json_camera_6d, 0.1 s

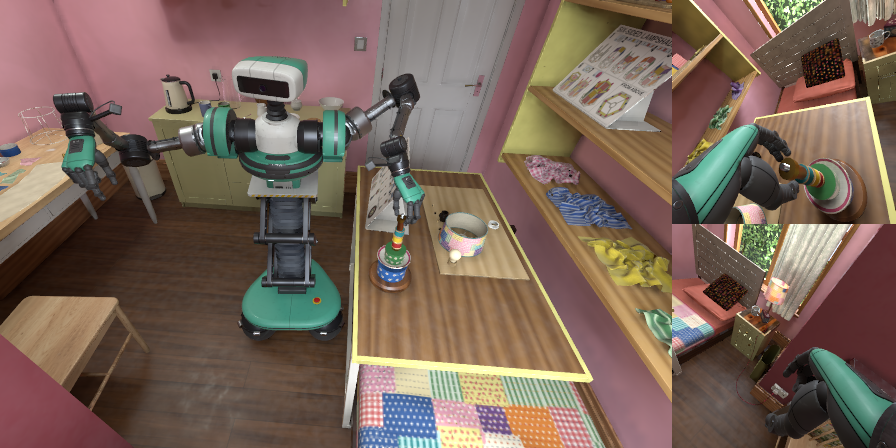R -614 -97 856, 13 76 64, 12 63 -77, 39, tips 15 10 125, 15 83 126, 6 44 74, -10 40 66, -21 39 59. L 213 -23 1022, -3 76 65, -53 -56 64, 36, tips 15 -21 124, 24 -73 126, 6 -72 125, -10 -40 66, -21 -39 60. Base. Camera 1705, 3 -77 -64
{"right": {"position": [-0.614, -0.097, 0.856], "rotation": [0.984, -0.176, 0.004, 0.116, 0.631, -0.767], "gripper": 0.039, "thumb": [0.015, 0.010, 0.125], "index": [0.015, 0.083, 0.126], "middle": [0.006, 0.044, 0.074], "ring": [-0.010, 0.040, 0.066], "little": [-0.021, 0.039, 0.059]}, "left": {"position": [0.213, -0.023, 1.022], "rotation": [-0.847, 0.327, -0.419, -0.531, -0.558, 0.637], "gripper": 0.036, "thumb": [0.015, -0.021, 0.124], "index": [0.024, -0.073, 0.126], "middle": [0.006, -0.072, 0.125], "ring": [-0.010, -0.040, 0.066], "little": [-0.021, -0.039, 0.060]}, "base": [0.000, 0.000, 0.000]}

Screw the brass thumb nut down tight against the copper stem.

{"right": {"position": [-0.614, -0.097, 0.856], "rotation": [0.984, -0.176, 0.004, 0.116, 0.631, -0.767], "gripper": 0.039, "thumb": [0.015, 0.010, 0.125], "index": [0.015, 0.084, 0.126], "middle": [0.006, 0.044, 0.074], "ring": [-0.010, 0.040, 0.066], "little": [-0.021, 0.039, 0.059]}, "left": {"position": [0.212, -0.024, 1.022], "rotation": [-0.848, 0.326, -0.418, -0.530, -0.559, 0.638], "gripper": 0.036, "thumb": [0.015, -0.021, 0.124], "index": [0.024, -0.071, 0.126], "middle": [0.006, -0.072, 0.126], "ring": [-0.010, -0.040, 0.066], "little": [-0.021, -0.039, 0.060]}, "base": [0.000, 0.000, 0.000]}
